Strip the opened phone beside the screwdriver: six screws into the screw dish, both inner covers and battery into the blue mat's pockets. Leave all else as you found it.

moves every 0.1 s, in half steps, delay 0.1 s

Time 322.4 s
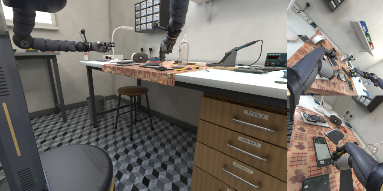C517 R527508471490598515490484598000t515540624i525559626m505549623r490543556l478542551e520437369 L441486519585500447447500415035t515478624i524428625m506428625r490460566l478461559e330483471

hold
R499520494497494498500
R499520494495486497500
R499520497495478497500t503514495i497488496
R501520498497472498500t503514495i497487496m500497499
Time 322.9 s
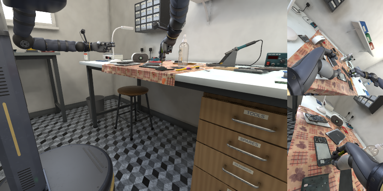C517 R526508471491599514485485598000t515540624i525559626m505549623r490543556l478542551e520437369 L441486519585500447447500415035t515478624i524428625m506428625r490460566l478461559e330483471

R501520498497464501500
R503520499497460501500
R503520499497462501500t502515494i496486495
R501520498497466501500t501516494i496488496
R501520498498474499500
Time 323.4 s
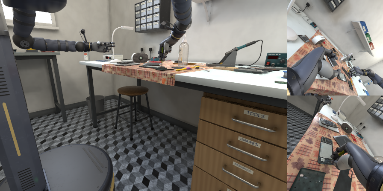C517 R527508471488599510455485588000t516540624i525558626m505548622r490543556l478542551e518442377 L441486519585500447447500415035t515478624i524428625m506428625r490460566l478461559e330483471

R501520498498482499500
hold
hold
hold
hold
